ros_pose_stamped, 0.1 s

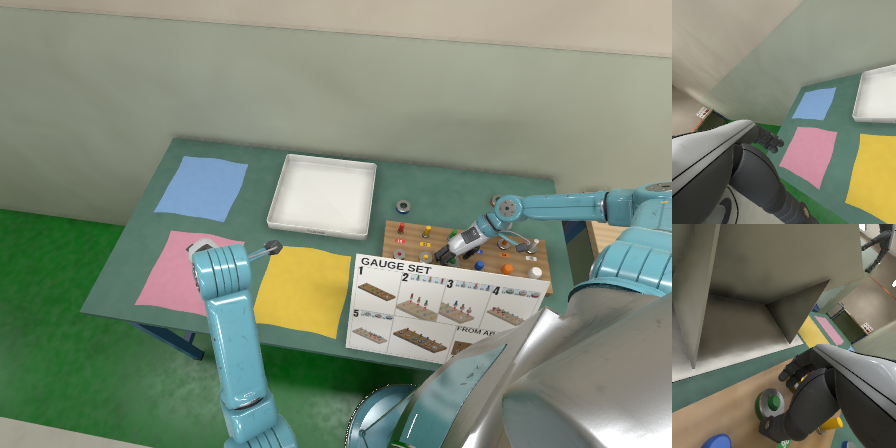R 253 -405 905, 1 0 -100, 54 84 0, 55, tips 15 12 124, 21 82 126, 4 81 125. L 559 83 1191, 0 0 -100, -100 0 0, 96, tips 15 12 123, 21 -106 124, 4 -106 125. Base. Camera 201 138 1834, 35 -38 -86, -75 -66 -2
right_pose: {position: {x: 0.2532, y: -0.4046, z: 0.9054}, orientation: {x: 0.284, y: 0.959, z: -0.001, w: 0.004}}
right_gripper: {position: 0.0545}
right_thumb: {thumb_x: 0.0151, thumb_y: 0.0118, thumb_z: 0.1244}
right_index: {index_x: 0.0214, index_y: 0.0816, index_z: 0.1258}
right_middle: {middle_x: 0.0039, middle_y: 0.0811, middle_z: 0.1253}
left_pose: {position: {x: 0.5588, y: 0.0833, z: 1.1912}, orientation: {x: 0.707, y: -0.707, z: 0.000, w: 0.000}}
left_gripper: {position: 0.0960}
left_thumb: {thumb_x: 0.0151, thumb_y: 0.0120, thumb_z: 0.1231}
left_index: {index_x: 0.0212, index_y: -0.1056, index_z: 0.1242}
left_middle: {middle_x: 0.0041, middle_y: -0.1062, middle_z: 0.1253}
base: {forward: 0.0000, left: 0.0000, turn_left: 0.000}

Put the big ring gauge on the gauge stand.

right_pose: {position: {x: 0.2581, y: -0.4061, z: 0.9327}, orientation: {x: 0.290, y: 0.957, z: 0.000, w: 0.004}}
right_gripper: {position: 0.0593}
right_thumb: {thumb_x: 0.0151, thumb_y: 0.0088, thumb_z: 0.1244}
right_index: {index_x: 0.0214, index_y: 0.0846, index_z: 0.1258}
right_middle: {middle_x: 0.0039, middle_y: 0.0846, middle_z: 0.1253}
left_pose: {position: {x: 0.5588, y: 0.0833, z: 1.1911}, orientation: {x: 0.707, y: -0.707, z: 0.000, w: 0.000}}
